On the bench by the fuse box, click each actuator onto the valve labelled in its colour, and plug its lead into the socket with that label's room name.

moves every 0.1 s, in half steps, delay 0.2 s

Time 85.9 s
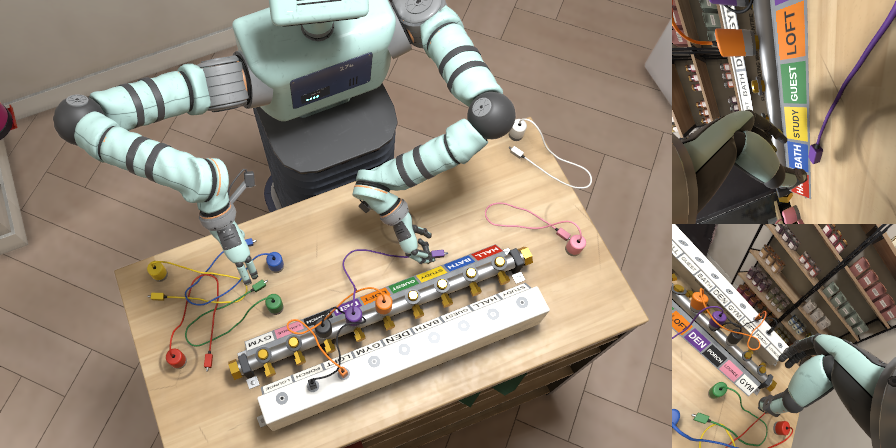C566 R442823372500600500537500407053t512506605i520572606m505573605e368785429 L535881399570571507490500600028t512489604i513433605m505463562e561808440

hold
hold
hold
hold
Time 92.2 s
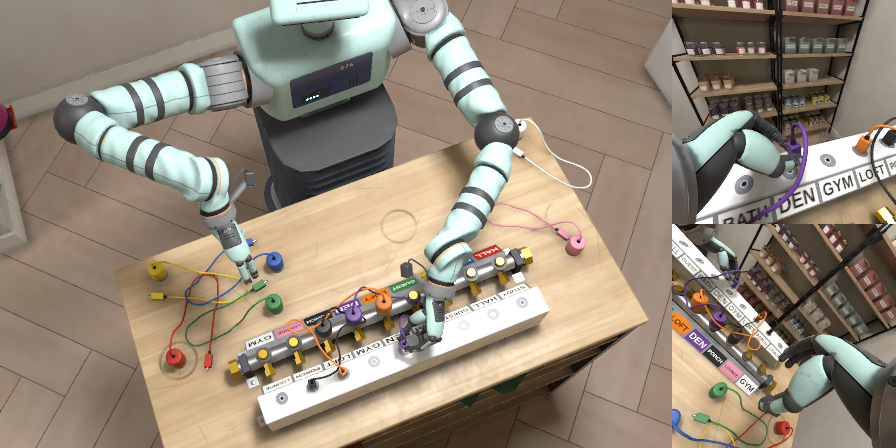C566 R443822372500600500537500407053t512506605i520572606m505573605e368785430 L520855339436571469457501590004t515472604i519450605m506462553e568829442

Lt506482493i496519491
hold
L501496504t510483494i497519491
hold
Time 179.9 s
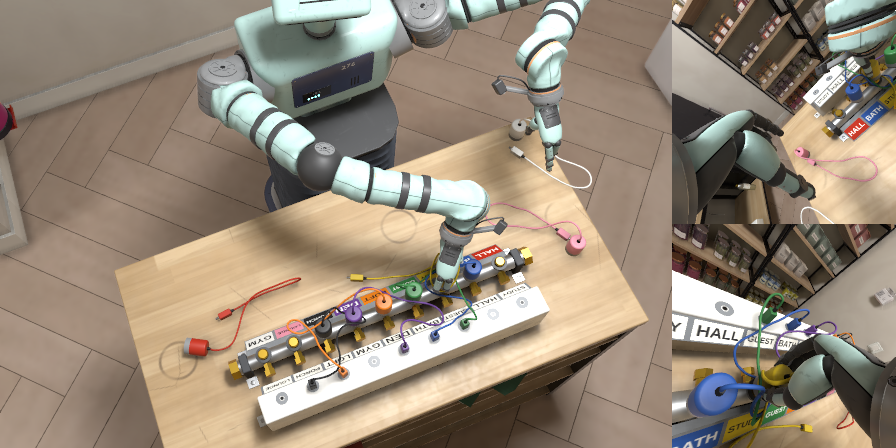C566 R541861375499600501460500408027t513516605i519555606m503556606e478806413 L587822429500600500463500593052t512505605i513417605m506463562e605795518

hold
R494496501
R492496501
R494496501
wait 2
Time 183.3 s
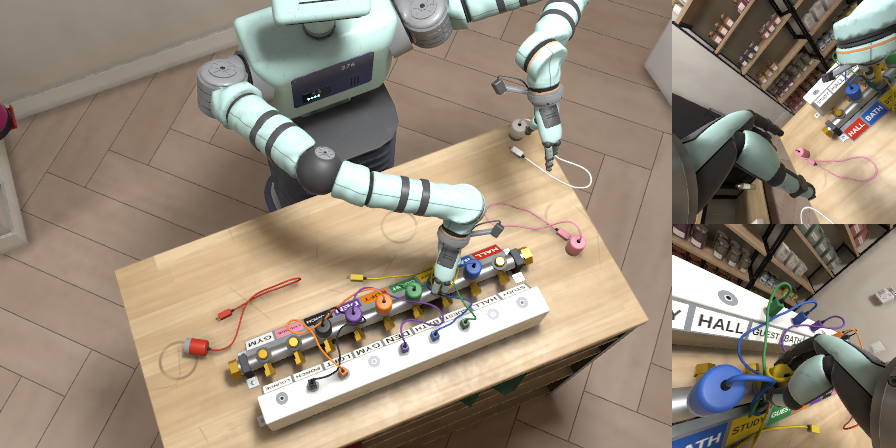C566 R541866375499600499460499408030t514516605i520559606m504559606e478808412 L587822429500600500463500593052t512505605i513417605m506463562e605795518

R496488501t500497500i499503500
R496478501
R496464503i500499500m500499500e500488502
R496450503e498484502
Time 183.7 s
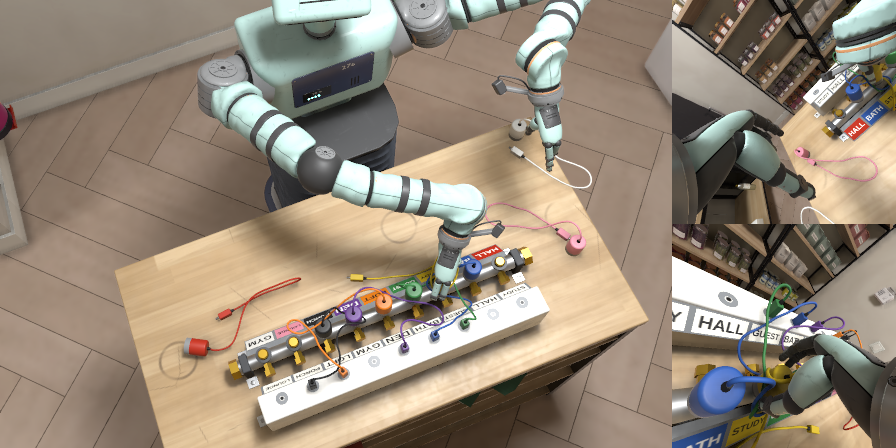C566 R541865375499600499460499408054t513506604i520573605m505573605e478807413 L587822429500600500463500593052t512505605i513417605m506463562e605795518

R496440501
R496438501
R498450502
R496466501
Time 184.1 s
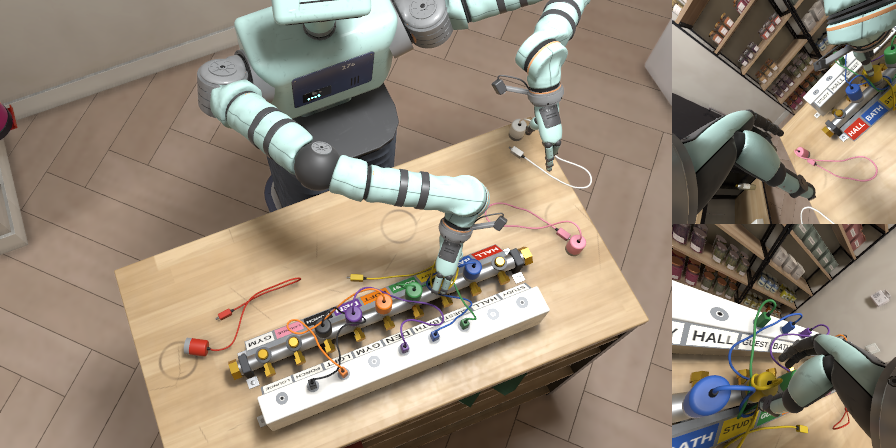C566 R541854375499600499460499408053t513506605i520572605m505572605e477801413 L587822429500600500463500593052t512505605i513417605m506463562e605795518

R496480501
hold
hold
hold
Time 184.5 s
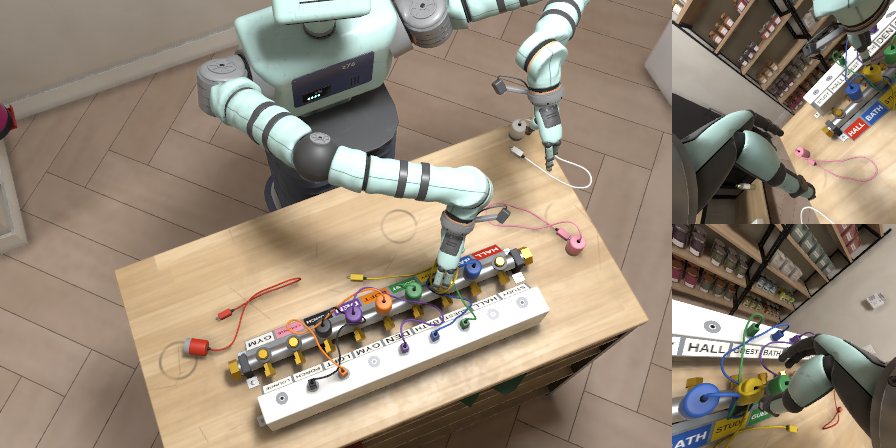C566 R541848375499600499460499408053t513506605i520572605m505572605e477799414 L587822429500600500463500593052t512505605i513417605m506463562e605795518

R476480501498498500500 L482480502500502502500t500495500i500505500
R452460500500494500500 L464464501497504506500t500489500i500511500
R430452499500490500500 L444468499495506509500t500489500i500511500
R413452499500488500500 L430486497494508515500t500490500i500510500
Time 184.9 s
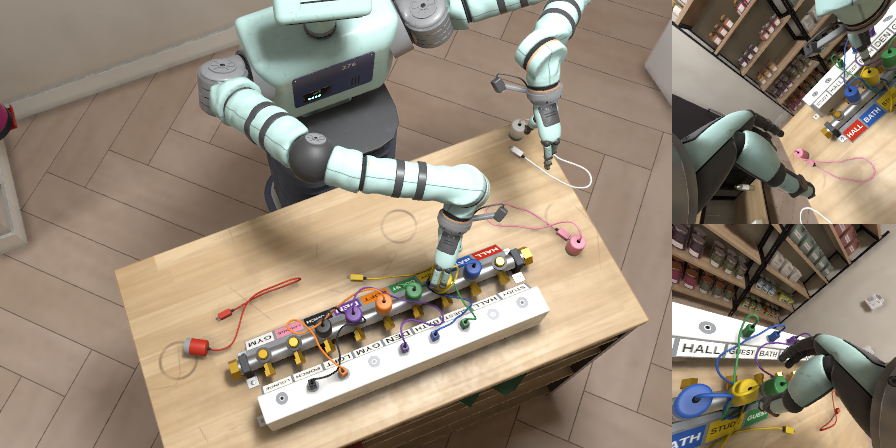C566 R537844375499600499462498408053t513506605i520572605m505572605e471794411 L584819429497600499464500593044t512500605i513423606m506463562e605794517

R402456498502484500500 L422512496494510519500t501500500i500501500
R396462497502482500500 L418534496493510523500t501494500i501507500m500500499
R393468499502482500500e382476473 L418550492493512525500t500499500i500502500m499500500
R393472499502482500500e381486481 L421556486493512525500
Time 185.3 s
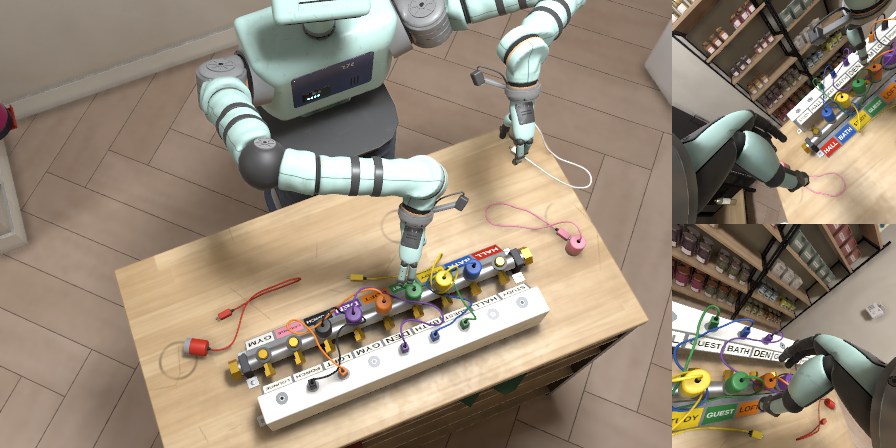C566 R516836374500600498473498404053t513506605i520572605m505572605e448783403 L567821427484599495470500596033t513493605i513430606m506463562e605795514

R392474496502480502500e382490491 L424560478495512526500i500501500
R390476496502480502500e383494501 L425560472495512526500t500494499i500507499m500500499
R390478496502482500500e382502509 L428558465495512528500t500500499i500499500m501500500
R390480496502482500500 L429556459495512528500t500499500i500498500
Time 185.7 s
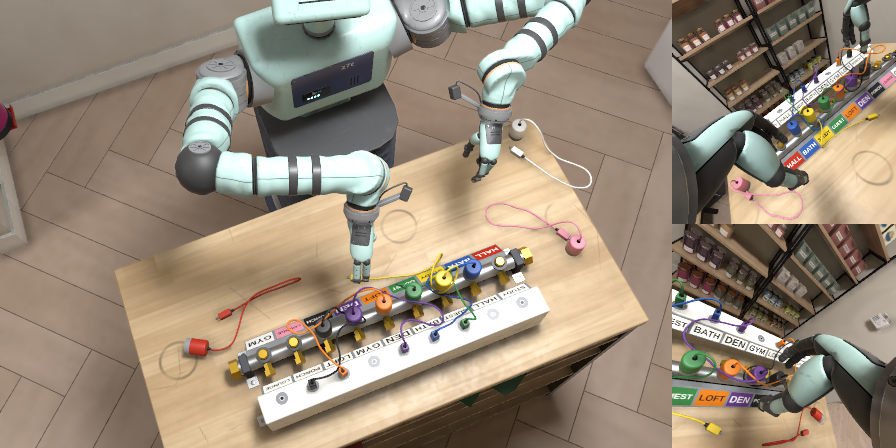C566 R493830374500600499487499401053t513506605i520572605m505572605e421780401 L550834423465593493479499598029t513490605i513435605m505463562e607800507

R390480496502482502500 L434556451495512526500t500501500m500500501
R391480498502482502500 L436554448495512526500
R393482499500482500500 L439554442495512526500
R396484497500484500500 L441554440497510526500
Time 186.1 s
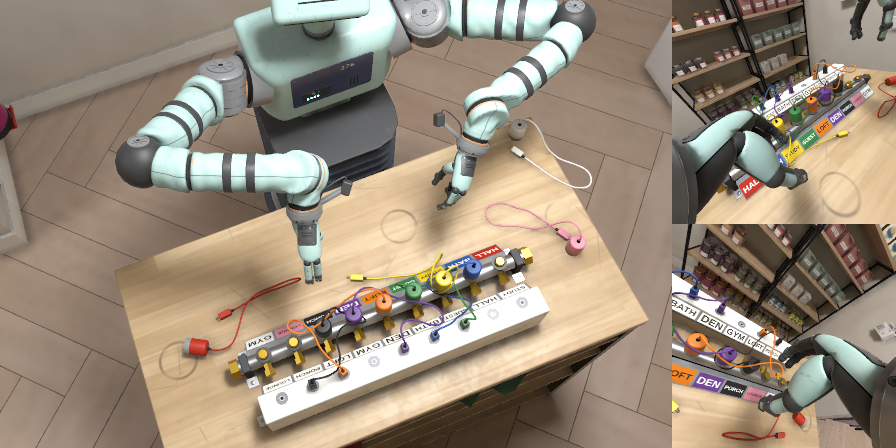C566 R470826373500600499501499400053t513506605i520572605m505572605e394783407 L534847412446584495489499599028t513489604i513433605m505463562e607812492

R405486498502488502500 L441556438497510526500
R417486500502492502500 L443556438497512526500
R436488500 L445560441499510524500
R456492500 L446564445499510524500
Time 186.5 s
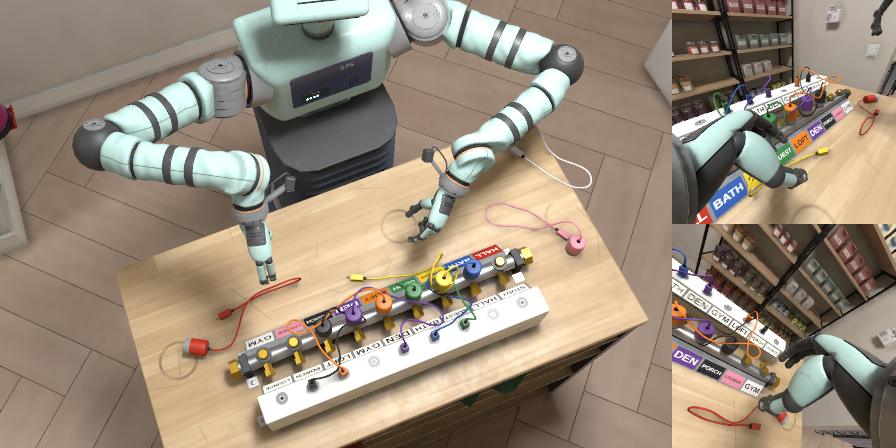C566 R449824372501600499511499401053t513506605i520572605m505572605e375788419 L521859399431572500498499600028t513489604i513433605m505463562e602828477

R478494501 L449564453498508520500
L454564462498506516500
L459560473499504512500
L466554484499502506500
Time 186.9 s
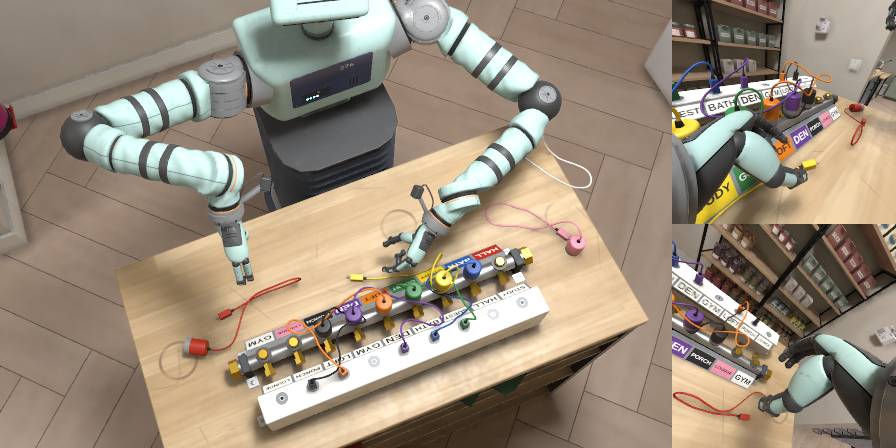C566 R443823371500600500512500401053t513506605i520572605m505572605e371789423 L509873388420560505506499600028t513489604i513433605m505463562e592844467

R500496504 L475540491500500502500
L482526496
L490516499
L496508501
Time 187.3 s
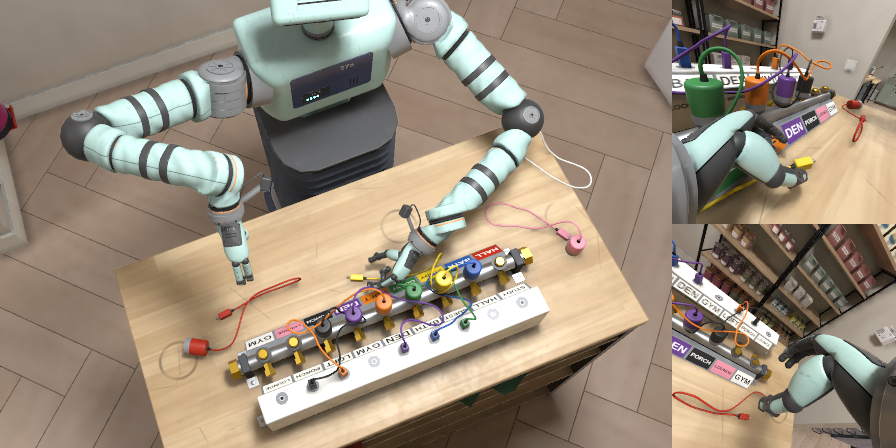C566 R442823372500600500511500401053t513506605i520572605m505572605e371789423 L503882385419558506507500600028t513489604i513433605m505463562e587850464

hold
hold
L500496502
hold
hold
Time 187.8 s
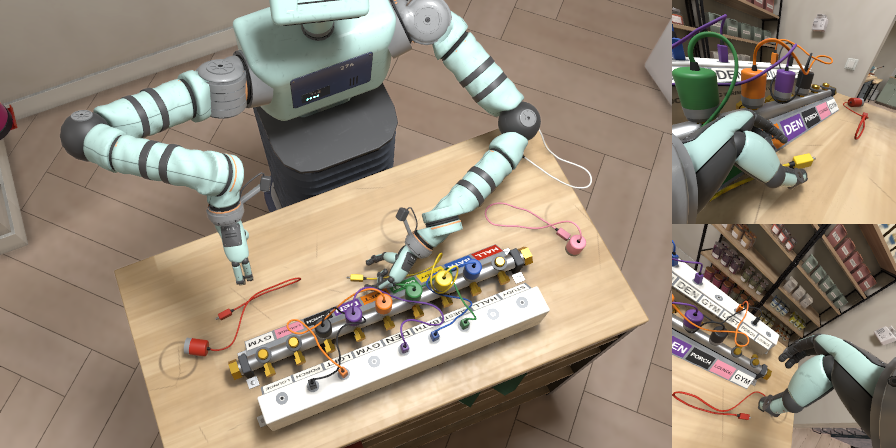C566 R443823372500600500511500401053t513506605i520572605m505572605e371789423 L502884385419558506507500600028t513489604i513433605m505463562e585852463

hold
hold
hold
R506496503
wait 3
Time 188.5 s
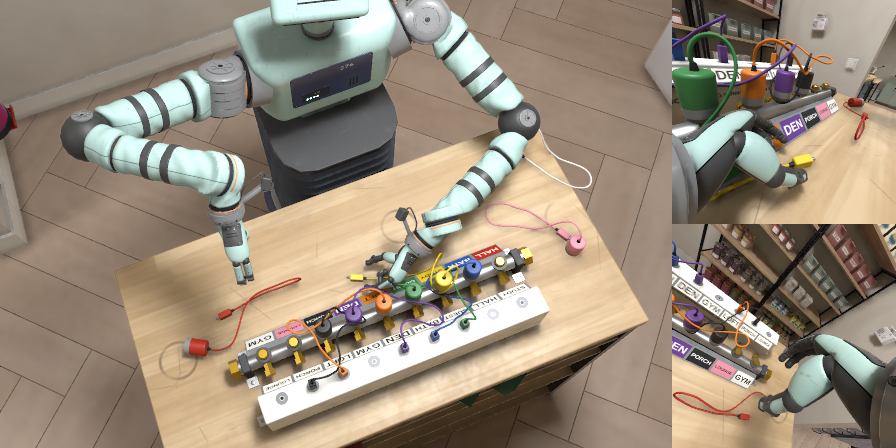C566 R443823372500600500511500401053t513506605i520572605m505572605e371789423 L502884385419558505507500600028t513489604i513433605m505463562e585852463

L494504503t500495500i500505500
L485512504
L479516503500500502500t500495500i500505500
L477518505t500496500i500506500
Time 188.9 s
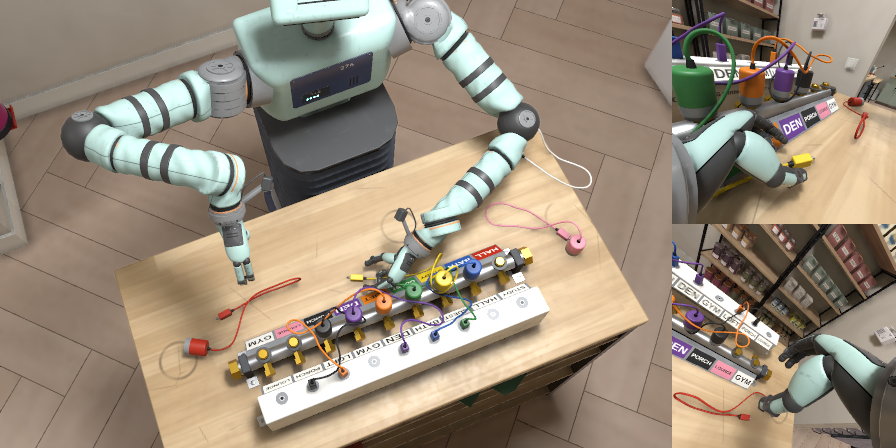C566 R443823372500600500511500401053t513506605i520572605m505572605e371789423 L501885385419558505507500600025t513487604i513435606m505463562e585852463

L481514506t500496500i500506500
L487510504t500496500i500506500
L494504503t500496500i500506500
Lt500496500i500506500
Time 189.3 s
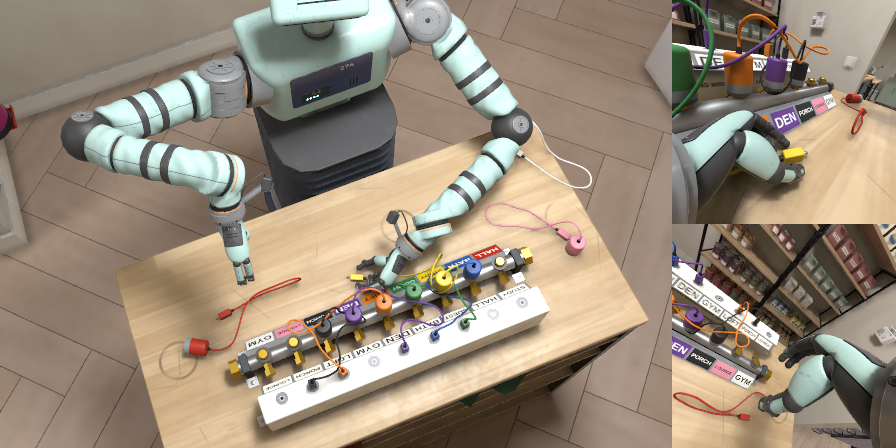C566 R443823371500600500511500401053t513506605i520572605m505572605e371789423 L496889385418557506507500600017t513482604i513442606m505463562e582856462

Lt500496500i500506500
Lt499496500i500506500
Lt500495500i501506500
Lt500495500i501507500
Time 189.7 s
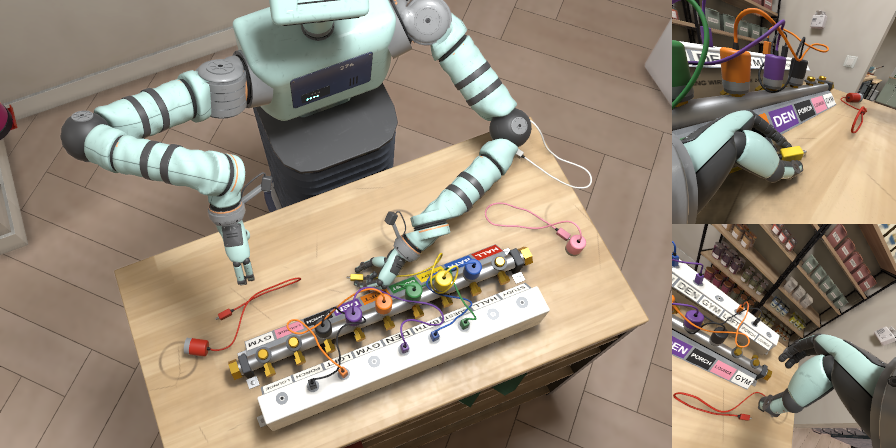C566 R443823371500600500511500401053t513506605i520572605m505572605e371789423 L496889385418557506507500600008t513477605i513449606m505463562e581857462

Lt500497500
Lt500493498i501509497m500500499
Lt501485495i502516493m500500497
Lt502479492i504520490
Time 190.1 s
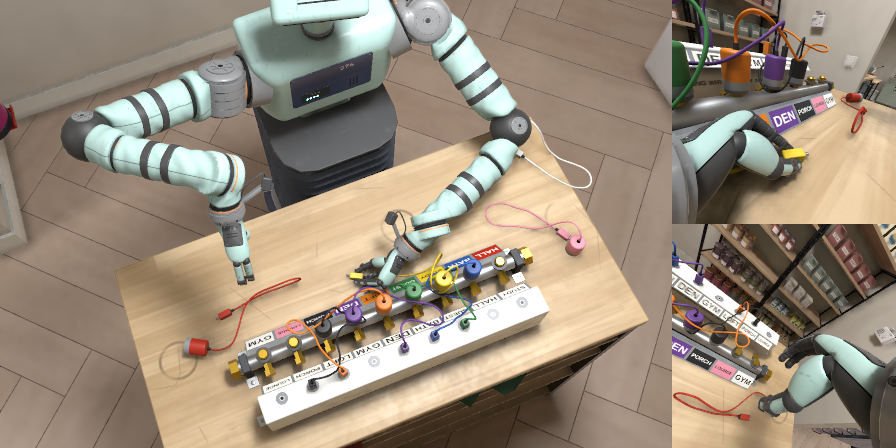C566 R443823372500600500511500401053t513506605i520572605m505572605e371789423 L496889385418557505507500600005t513475605i514453606m505463562e581856462

Lm500500497
Lt503478492i504521490m500500497
hold
Lm500500497
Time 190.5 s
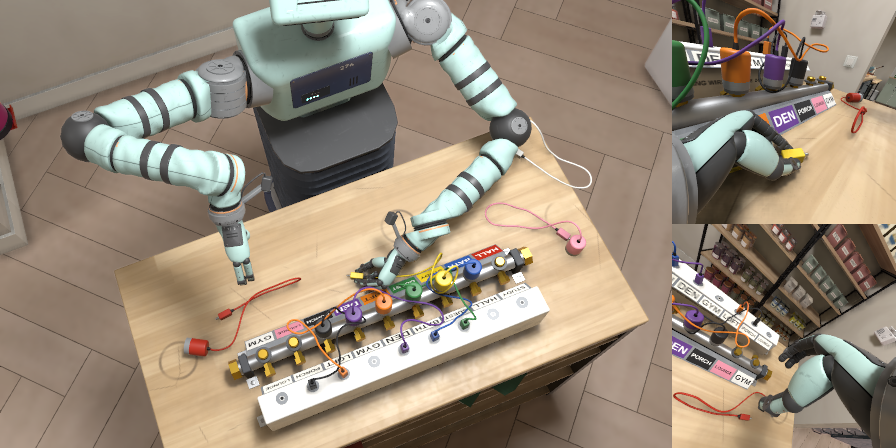C566 R443823371500600500511500401053t513506605i520572605m505572605e371789423 L496889385418557506507500600003t512474604i514454606m505463559e581856462

hold
hold
L501482504499498494500m500500498
L501466504498494486500
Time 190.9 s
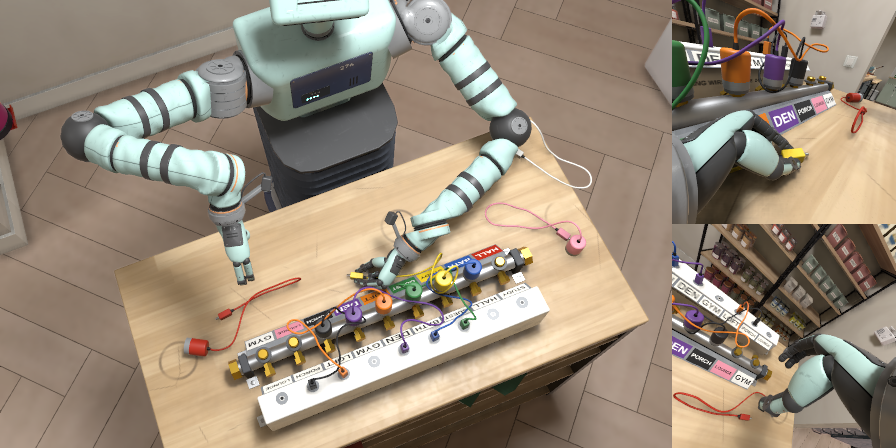C566 R443823371500600500511500401053t513506605i520572605m505572605e371789423 L496889385418557506507500600003t512474604i514454606m505463556e581856462

L501448504499492478500
L501432504500490470500m500499498
L503418504499488464500
L506406503497486457500
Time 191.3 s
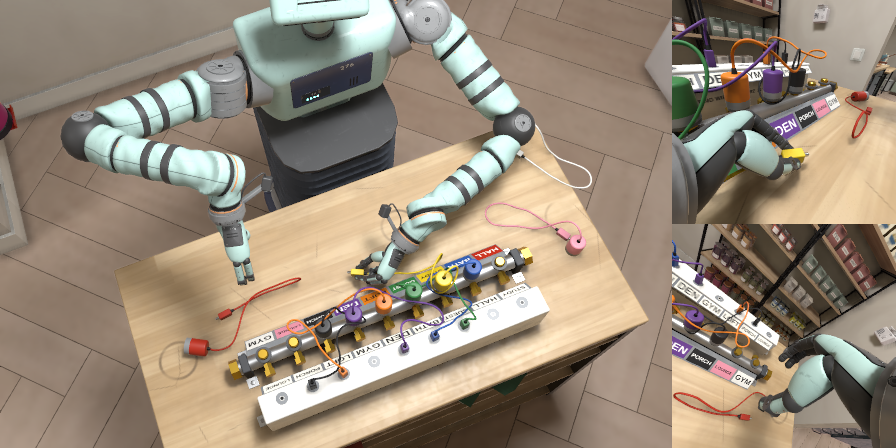C566 R443823372500600500511500401053t513506605i520572605m505572605e371789423 L497881386426568501502500600003t512474604i514454606m505463554e583853461

L510396501500484452500
L512392501502482450500
L514394498504482448500
L517396492506482448500
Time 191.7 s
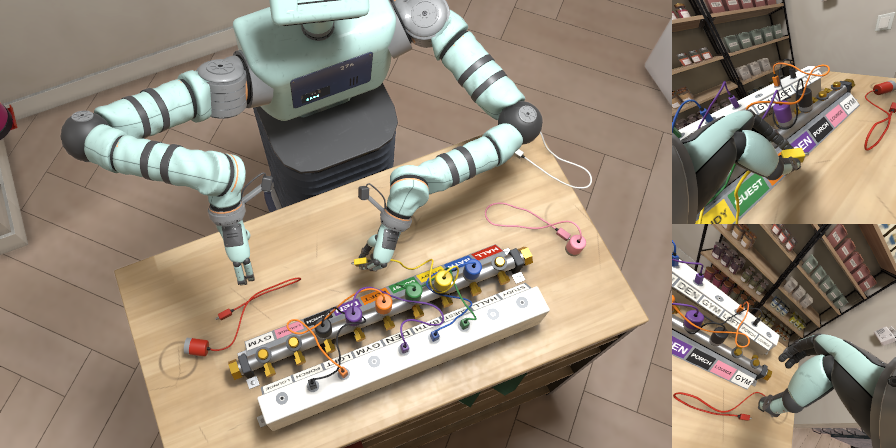C566 R443823371500600500511500401053t513506605i520572605m505572605e371789423 L499862385453588494491502600003t512474604i514454606m505462553e582835452

L524398485506482448500
L531402482508482449500
L535408474510482449500
L540412467512482449500
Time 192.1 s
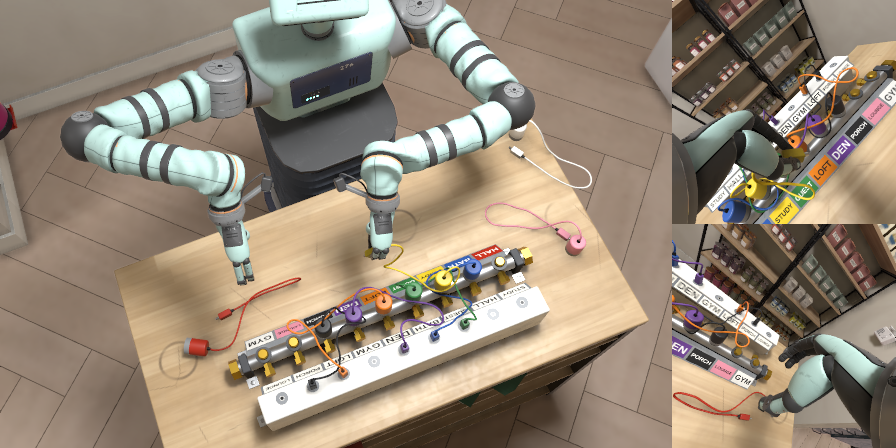C566 R443823371500600500511500401053t513506605i520572605m505572605e371789423 L506838382495600494477504597003t512474604i514454606m505462553e568800445

L547418462514480449500
L553426460514480449500
L561436463514482453500
L571448467513484459500
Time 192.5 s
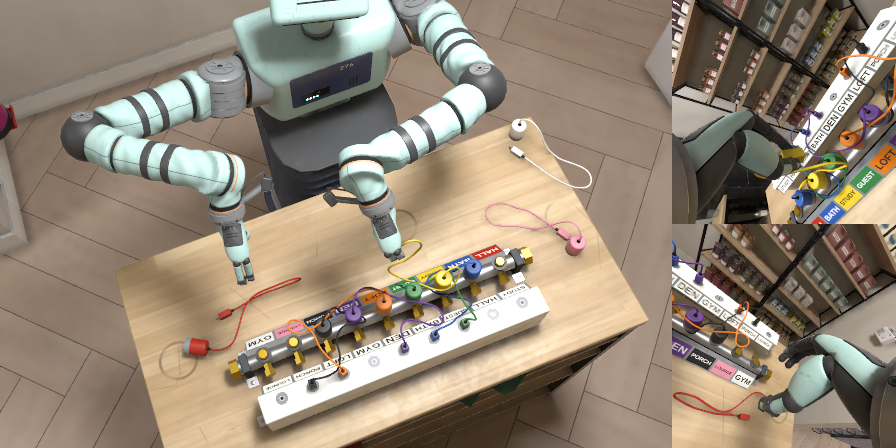C566 R443823371500600500511500401053t513506605i520572605m505572605e371789423 L517820373532595506464506593003t512474604i514454606m505462553e550786443

L584468474510488469500
L593486485507492477500t504479492
L597506496506496487500
R503496504 L598524506502498496500
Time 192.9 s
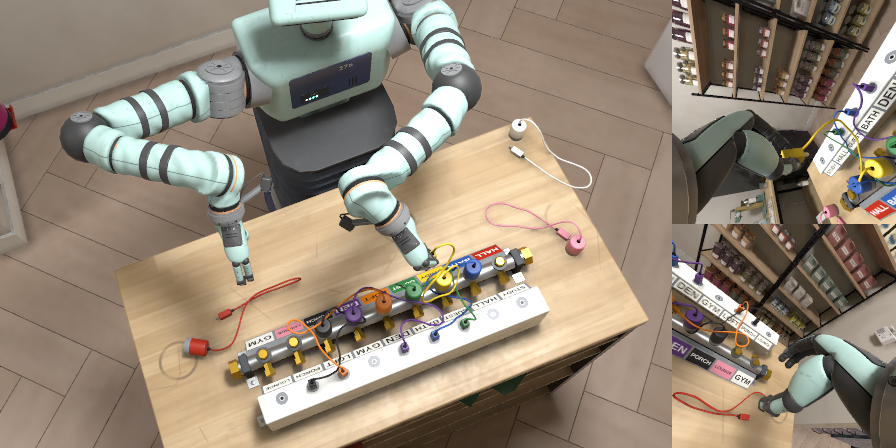C566 R443823371500600500511500401053t513506605i520572605m505572605e371789423 L534812367553583518457508590003t513474604i514454606m505462553e545786442

L593538512
L587548515
L581558514
L577564512
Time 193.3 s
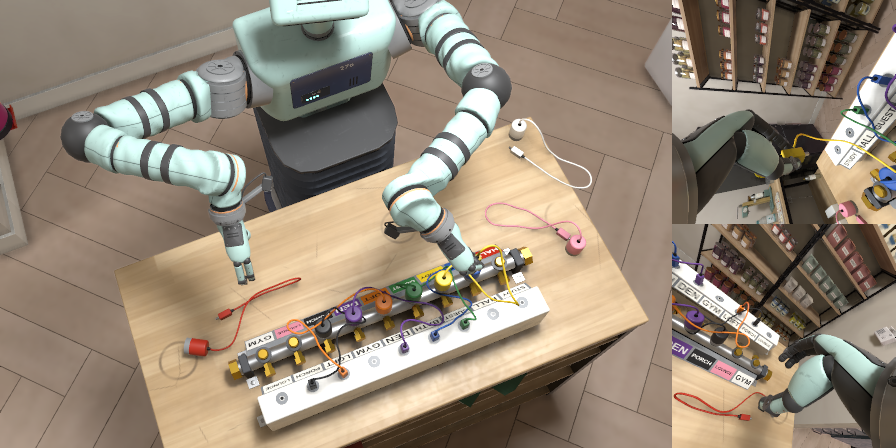C566 R443823372500600500511500401053t513506605i520572605m505572605e371789423 L555820369554582519457507590003t513474604i514454606m505462553e561790445

L570570505
L563574496
L556576489
L546574484
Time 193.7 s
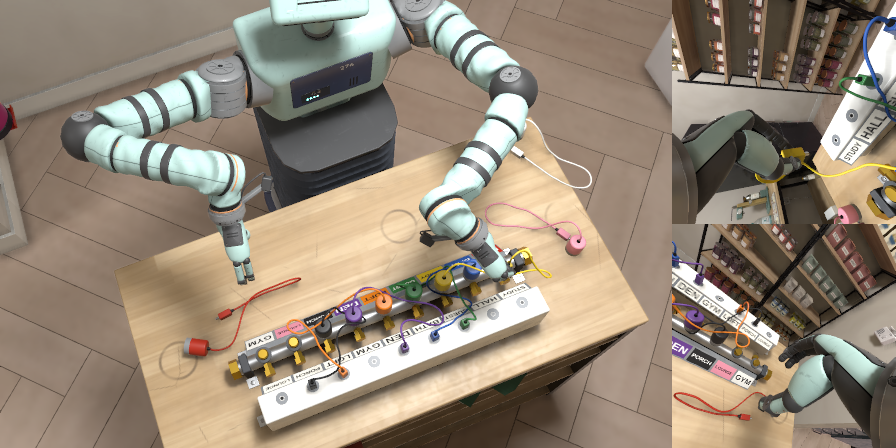C566 R443823372500600500511500401053t513506605i520572605m505572605e371789423 L570836369554582519457507590003t513474604i514454606m505462553e573799448

L535564480
L525552479
L514536484
L509522489
